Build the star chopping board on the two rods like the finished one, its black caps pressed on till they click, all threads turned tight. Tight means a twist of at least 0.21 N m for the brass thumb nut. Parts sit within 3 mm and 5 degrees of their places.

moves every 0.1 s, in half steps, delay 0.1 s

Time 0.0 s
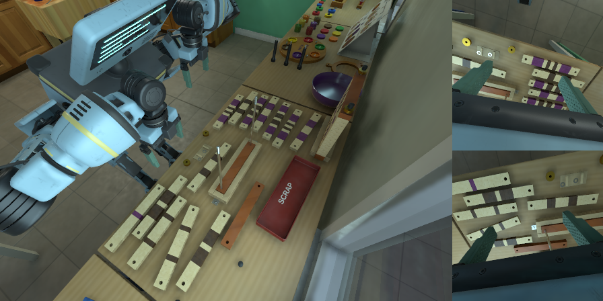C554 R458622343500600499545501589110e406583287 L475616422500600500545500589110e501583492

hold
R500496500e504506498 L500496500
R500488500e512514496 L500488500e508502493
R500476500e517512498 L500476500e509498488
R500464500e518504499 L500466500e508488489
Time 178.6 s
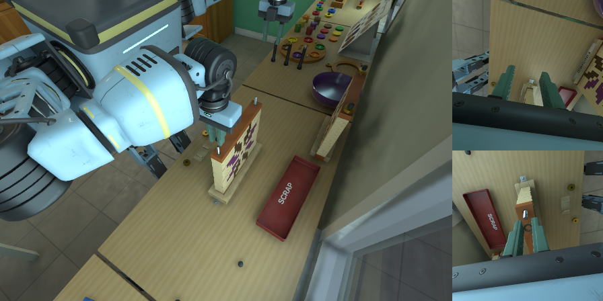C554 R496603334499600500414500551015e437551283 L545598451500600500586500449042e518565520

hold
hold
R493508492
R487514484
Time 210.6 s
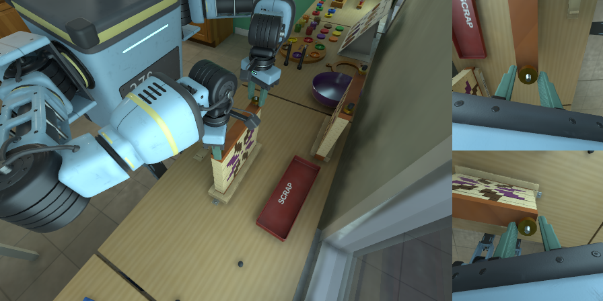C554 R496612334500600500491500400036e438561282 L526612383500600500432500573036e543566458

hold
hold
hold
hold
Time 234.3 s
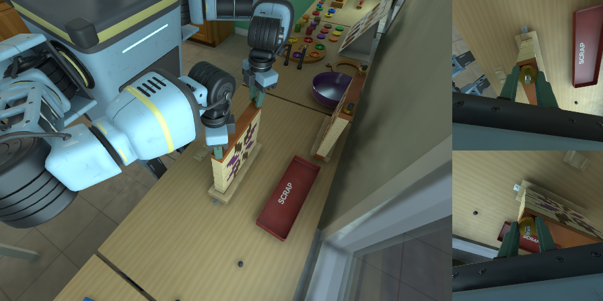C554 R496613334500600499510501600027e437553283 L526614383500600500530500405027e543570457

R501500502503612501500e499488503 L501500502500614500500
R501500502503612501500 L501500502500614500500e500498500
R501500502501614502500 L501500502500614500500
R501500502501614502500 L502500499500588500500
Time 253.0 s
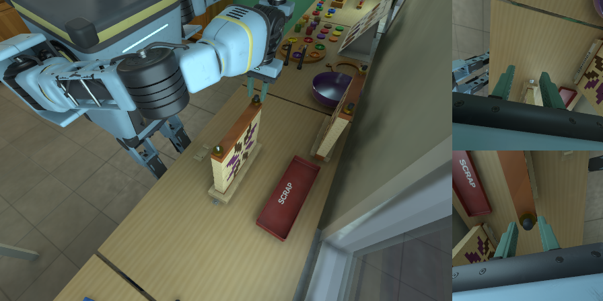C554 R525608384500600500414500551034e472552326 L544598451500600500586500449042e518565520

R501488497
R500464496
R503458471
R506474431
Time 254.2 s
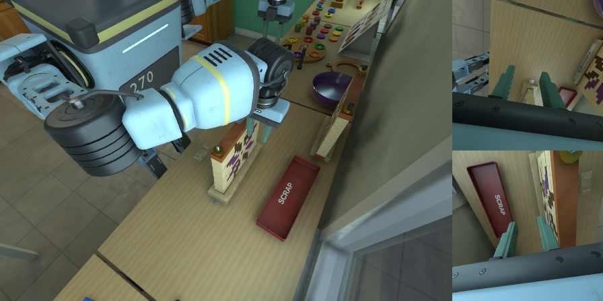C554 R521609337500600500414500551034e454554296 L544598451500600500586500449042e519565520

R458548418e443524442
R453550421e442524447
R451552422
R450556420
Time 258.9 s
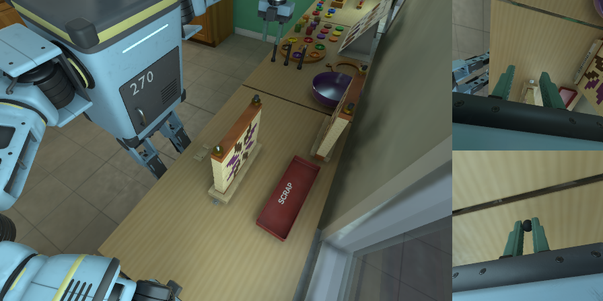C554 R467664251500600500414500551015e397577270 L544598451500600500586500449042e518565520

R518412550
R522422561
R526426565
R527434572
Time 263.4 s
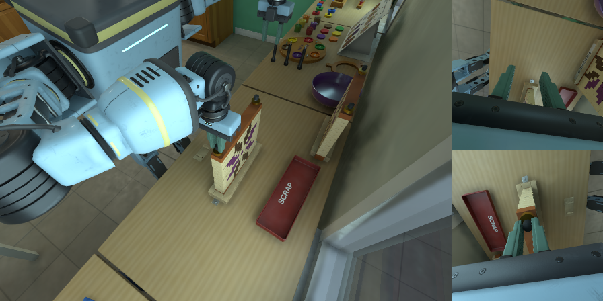C554 R496608334501600500414501551015e437552283 L544598451500600500586500449042e518565520

hold
R499522498
hold
R499520498
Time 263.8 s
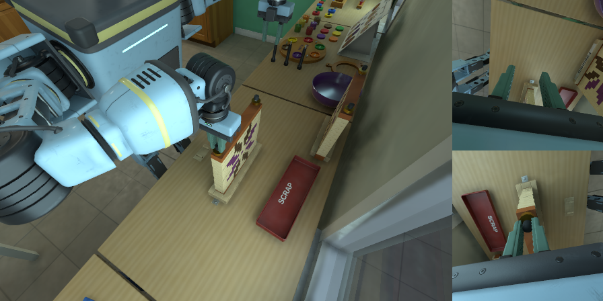C554 R496609334501600500414501551015e437552282 L544598451500600500586500449042e519565520

R499512498
R499506498
R499500498
R499494498
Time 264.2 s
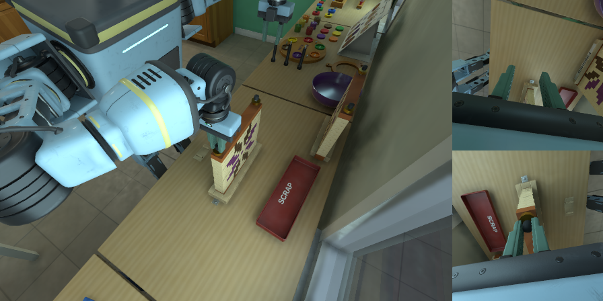C554 R496609334500600500414500551015e437553282 L544598451500600500586500449042e519565520

hold
hold
R500500500
hold
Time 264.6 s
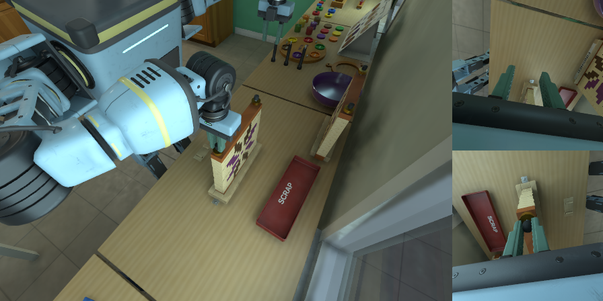C554 R496608334500600500414500551015e437552282 L544598451500600500586500449042e518565520

hold
R500500500500500500511
hold
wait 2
R500496500
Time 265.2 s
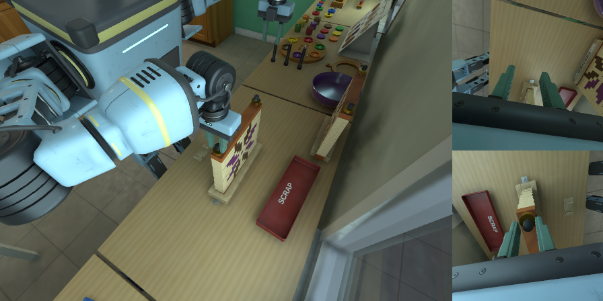C554 R496608334500600500414500551026e437552283 L544598451500600500586500449042e518565520

R500488500
R500482500
R500482500e496484502
R500488500
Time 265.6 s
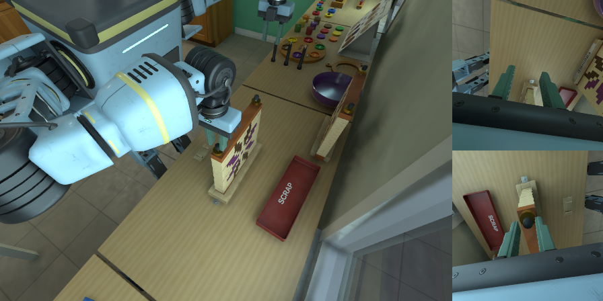C554 R495605334500600500414500551026e436550283 L544598451500600500586500449042e518565520

hold
hold
R501500502501500502474
hold
R500500500
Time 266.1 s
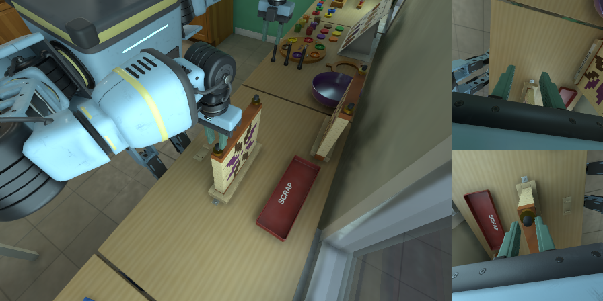C554 R496604334500600500414500551012e437549283 L544598451500600500586500449042e518565520

hold
hold
R500506500
R500512500
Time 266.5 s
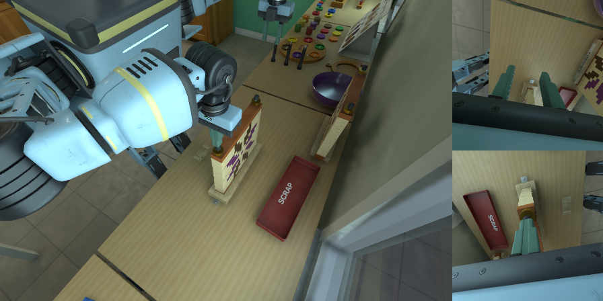C554 R496604334500600500414500551000e436550283 L544598451500600500586500449042e518565520

R500514500
R500514500
R500518500
R500524500
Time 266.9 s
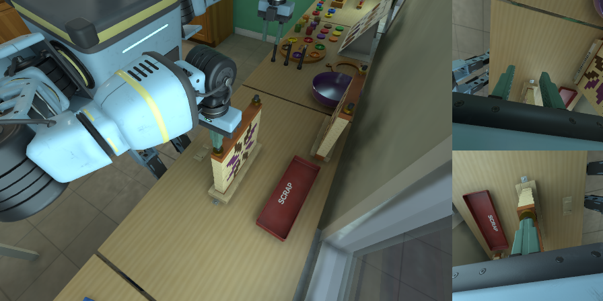C554 R496605334500600500414500551000e436550283 L544598451500600500586500449042e518565520

R500530500
R500534500
hold
R500532500
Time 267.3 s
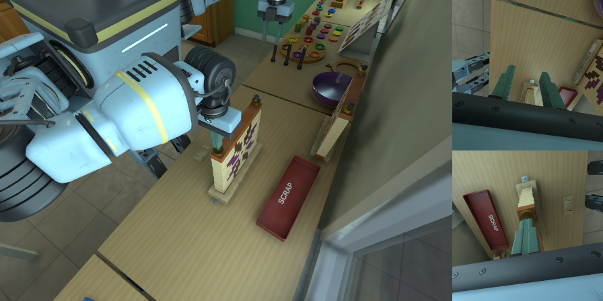C554 R496605334501600500414501551000e436551283 L544598451500600500586500449042e518565520

R500522500
R500510500
R500500500
R500492500
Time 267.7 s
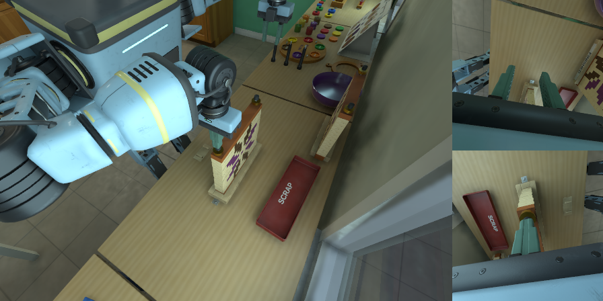C554 R496605334499600500414499551000e437551283 L544598451500600501586500449042e519565520

R501490502
hold
hold
hold
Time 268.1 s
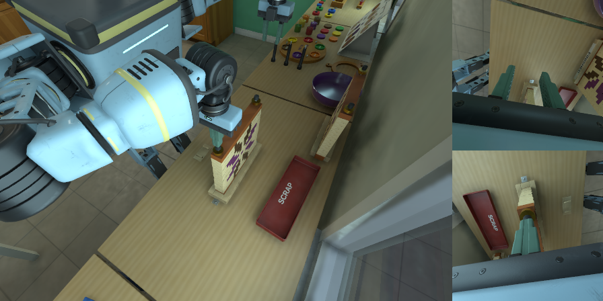C554 R496604334500600500414500551000e437550283 L544598451500600500586500449042e518565520

hold
hold
R500500500500500500526
hold
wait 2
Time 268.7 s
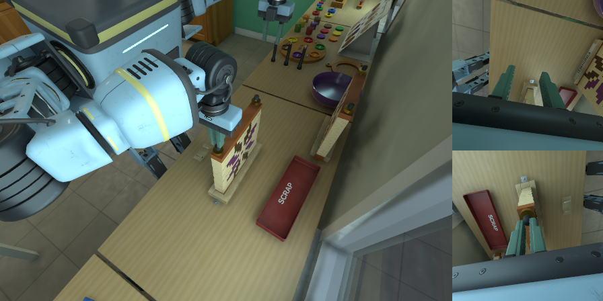C554 R496604334500600500414500551023e437550283 L544598451500600500586500449042e518565520

hold
hold
R499506498
R499514498
R500520500
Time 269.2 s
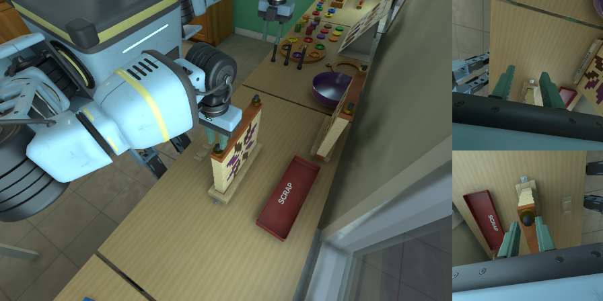C554 R496605334500600500414500551026e437551283 L544598451500600500586500449042e518565520

R500520500
R500516500
hold
hold
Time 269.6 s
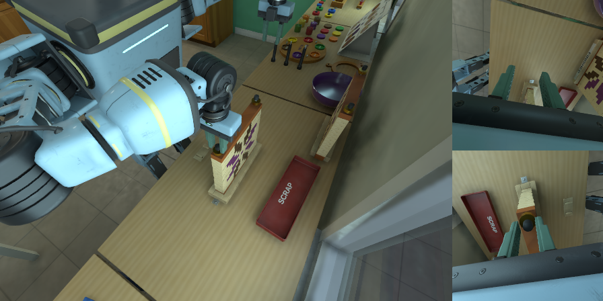C554 R496608334500600500414500551026e437552283 L544598451500600500586500449042e518565520

hold
R500500500500500500474
hold
hold
hold
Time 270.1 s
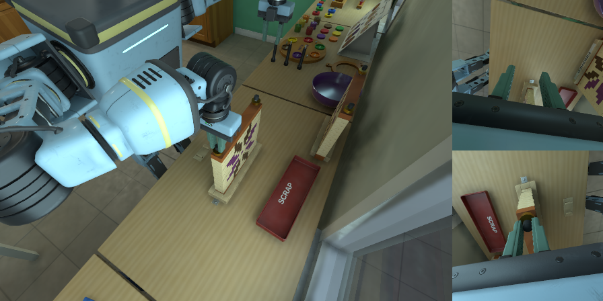C554 R496608334500600500414500551015e437552283 L544598451500600500586500449042e518565520

hold
hold
R500498500
R500496500
R500494500
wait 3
R500494500499500498525
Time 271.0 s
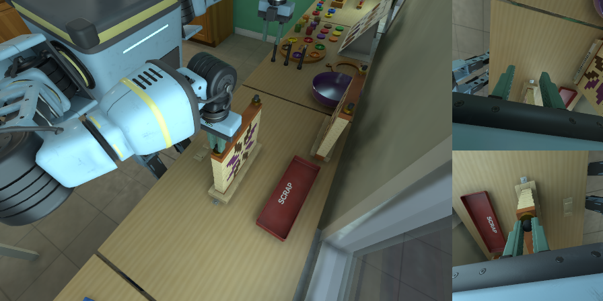C554 R496608334499600500414499551015e437552283 L544598451500600500586500449042e518565520

hold
hold
hold
R500490500
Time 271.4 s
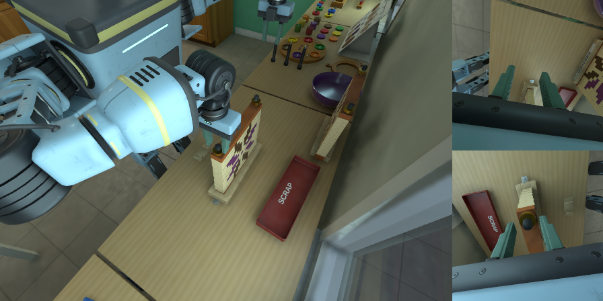C554 R495607334500600500414500551040e437552283 L544598451500600500586500449042e518565520

R497468499e495478503
R481454485
R449458461
R427468444
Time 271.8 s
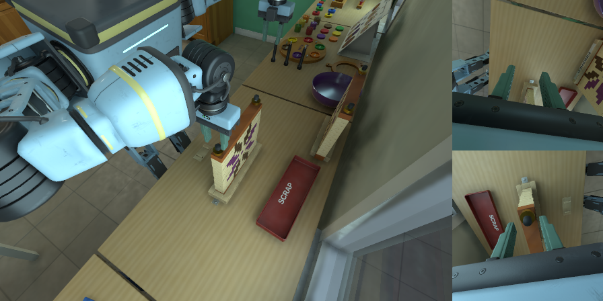C554 R493600332500600500414500551040e430548280 L545598451500600500586500449042e518565520

R418476437
R420480441e403502468
R421482443e403504475
R433484452
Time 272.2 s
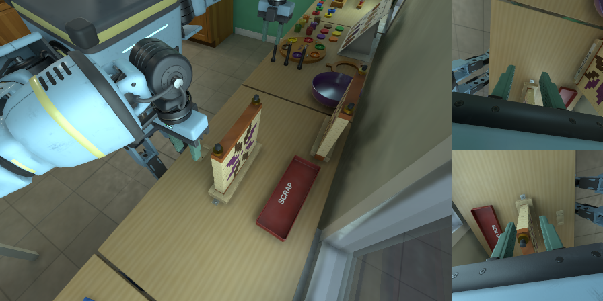C554 R475595318500600500414500551040e409549273 L544598451500600500586500449042e518565520

R454488466
R475494479
hold
hold
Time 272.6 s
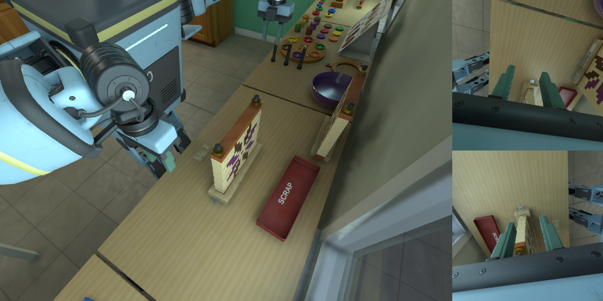C554 R466593312500600500414500551040e400551272 L544598451500600500586500449042e518565520

hold
hold
hold
hold
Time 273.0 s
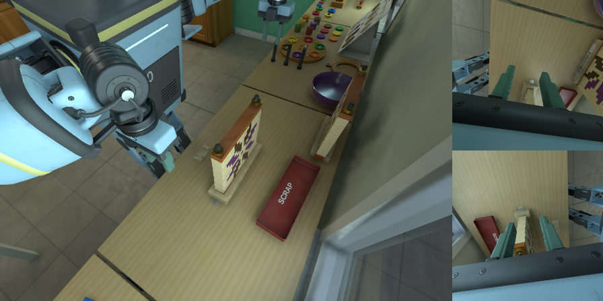C554 R466593312500600500414500551040e401551272 L544598451500600500586500449042e518565520

hold
hold
hold
hold
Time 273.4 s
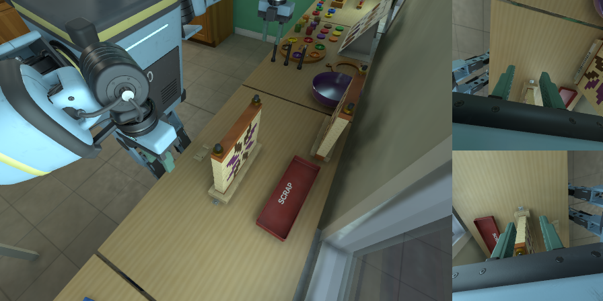C554 R466593312500600500414500551040e401551272 L544598451500600500586500449042e518565520

hold
hold
hold
hold
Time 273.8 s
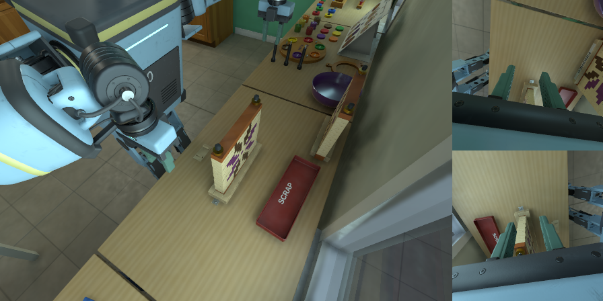C554 R466593312500600500414500551040e401551272 L544598451500600500586500449042e518565520

done
